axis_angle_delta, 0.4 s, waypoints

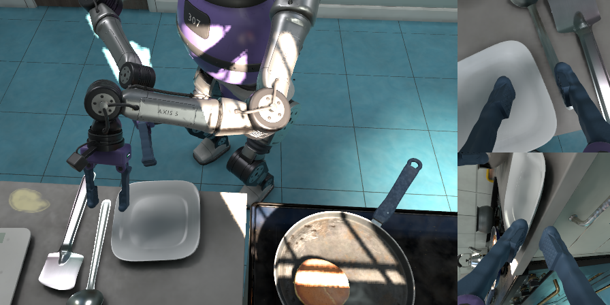R 531 270 38, 47 81 -35, -18 -30 -94, 16. L 668 338 97, 44 39 -81, 66 -75 -1, 48. Camera 733 786 829, -37 -42 -83, -75 66 0

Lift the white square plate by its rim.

right position: 0.7 1.3 -0.4
left position: 8.4 -3.5 -1.2; rotation: 0.58 -0.71 0.40 8.0
